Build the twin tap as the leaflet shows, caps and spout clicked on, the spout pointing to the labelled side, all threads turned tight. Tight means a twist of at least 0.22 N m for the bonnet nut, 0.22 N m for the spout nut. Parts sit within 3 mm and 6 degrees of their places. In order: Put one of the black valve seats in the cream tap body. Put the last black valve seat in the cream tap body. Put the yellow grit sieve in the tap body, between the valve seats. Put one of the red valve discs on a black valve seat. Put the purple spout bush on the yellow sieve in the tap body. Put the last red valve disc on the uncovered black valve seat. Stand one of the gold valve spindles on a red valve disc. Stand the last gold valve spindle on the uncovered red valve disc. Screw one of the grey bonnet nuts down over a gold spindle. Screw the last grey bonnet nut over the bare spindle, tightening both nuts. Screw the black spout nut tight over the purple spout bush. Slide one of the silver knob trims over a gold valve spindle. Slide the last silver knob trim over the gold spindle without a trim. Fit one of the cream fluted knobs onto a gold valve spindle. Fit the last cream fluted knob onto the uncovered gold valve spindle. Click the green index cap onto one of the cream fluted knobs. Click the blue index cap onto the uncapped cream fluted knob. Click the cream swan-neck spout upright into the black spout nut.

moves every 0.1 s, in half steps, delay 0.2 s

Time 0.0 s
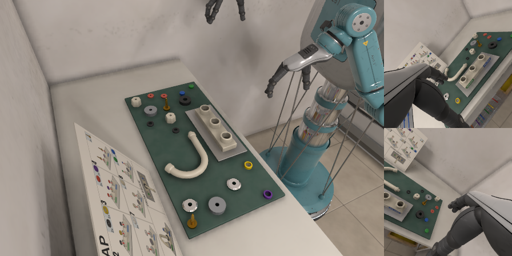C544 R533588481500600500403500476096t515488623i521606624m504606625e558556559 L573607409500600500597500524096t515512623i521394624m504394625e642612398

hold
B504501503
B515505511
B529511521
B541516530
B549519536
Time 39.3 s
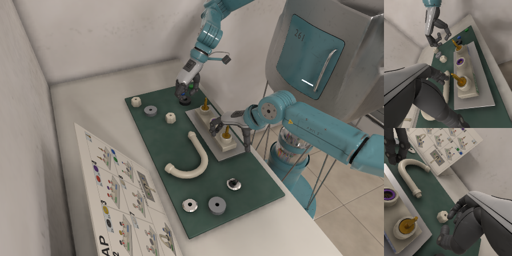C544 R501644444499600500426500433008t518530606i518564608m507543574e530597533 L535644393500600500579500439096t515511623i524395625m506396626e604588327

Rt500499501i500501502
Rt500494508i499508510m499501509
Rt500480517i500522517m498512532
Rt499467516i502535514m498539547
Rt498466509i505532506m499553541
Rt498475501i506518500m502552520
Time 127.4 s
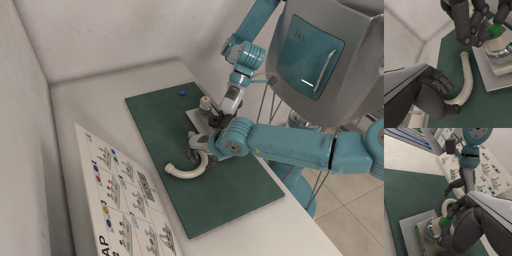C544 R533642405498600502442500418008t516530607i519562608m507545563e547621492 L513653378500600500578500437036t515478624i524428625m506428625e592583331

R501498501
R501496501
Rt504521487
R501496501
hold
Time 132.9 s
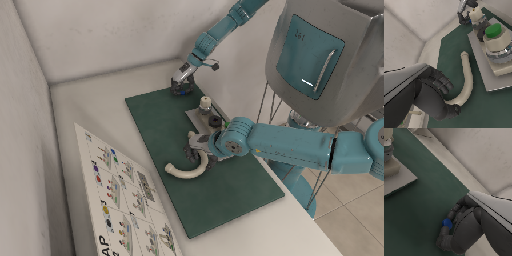C544 R496665476500600500409500458008t517529607i518561608m507543574e558606547 L513653378500600500578500437036t515478624i524428625m506428625e592583332

R509462484500490500500t500505498i501494497m500500497
R518450468499482499500m500500497
R532442448500476500500m500500497
R539440430500472500500m500500497
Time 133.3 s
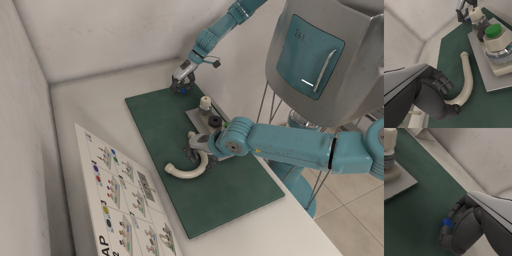C544 R497662475499600500410500456007t518530606i518562608m507543571e557605548 L513653378500600500578500437036t515478624i524428625m506428625e592583332

R545444422501468499500
R546448420501468499500m500500497
R549452417500468500500
R549458417499468499500
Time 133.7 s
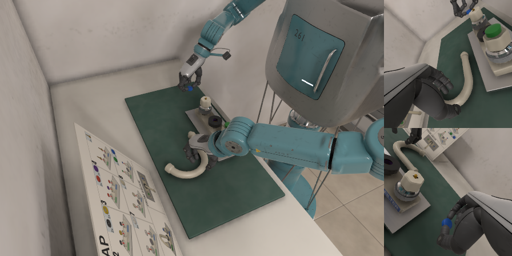C544 R505648461500600500422500438007t518530606i518562608m507543567e551606544 L513653378500600500578500437036t515478624i524428625m506428625e592583332

R543470426499472499500i501493497m500501498
R535482438499478499500
R522492464500488500500
R508498488500496500500m500501499
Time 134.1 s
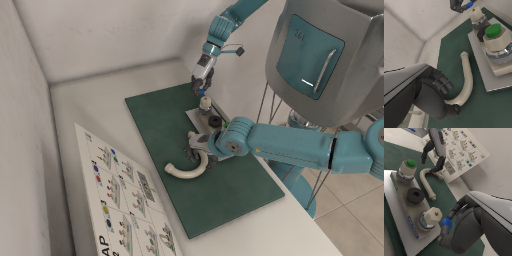C544 R515639444500600500438500422007t518530606i518562608m507543565e544611532 L513653378500600500578500437036t515478624i524428625m506428625e592583332

hold
hold
hold
hold
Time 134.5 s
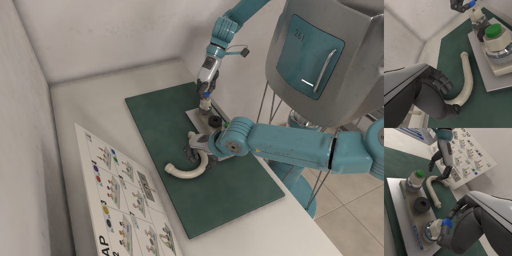C544 R518638439500600500442500418008t518530607i518562608m507545563e543612527 L513653378500600500578500437036t515478624i524428625m506428625e592583332

R497506497506500497500t501509496i502488495m500500501
R497512497510500495500t502516492i504483490
R497514497508500497500t502519490i504480488
R500514500i504481488m500500499
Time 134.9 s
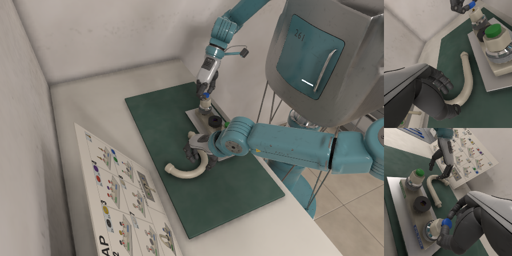C544 R517639439501600503442503418008t518530607i518562608m507545563e543612527 L513653378500600500578500437036t515478624i524428625m506428625e592583332

R500516500t500515493i503484492m500500498
R500522500t499511494i502489494
R500528500t500513494i502487493
R499534501t501515492i503485492
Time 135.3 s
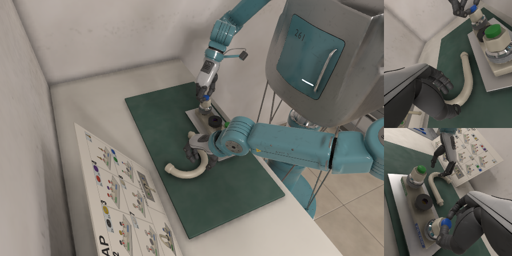C544 R517641439502600505442505418008t519530607i518561608m507545563e542613525 L513653378500600500578500437036t515478624i524428625m506428625e592583332

R500532500501500499500t501517492i503483492
R500526500t501520490i504482491
R500518500t501521489i504480490
R500508500t501522488i503480489m500500501
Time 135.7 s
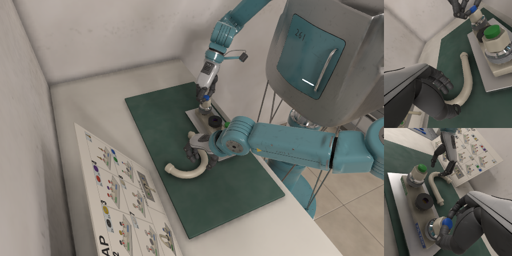C544 R517642439501600504442504418009t519529606i519561607m507545562e543613526 L513653378500600500578500437036t515478624i524428625m506428625e592583332

R499502501
R499498501
hold
R499498499t501521488i504481489
